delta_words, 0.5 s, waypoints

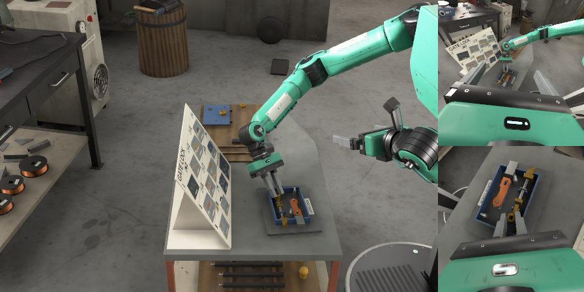R 173 1110 1381, 38 75 -55, -82 0 -57, 19. L 326 703 1092, -40 37 84, 91 4 41, 110. Base. Camera 1152, -1 56 83, 100 1 0

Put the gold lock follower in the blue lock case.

R right 1 down 3 away 1 tipaway 0 close 10 L right 0 tipaway 0 B500500500
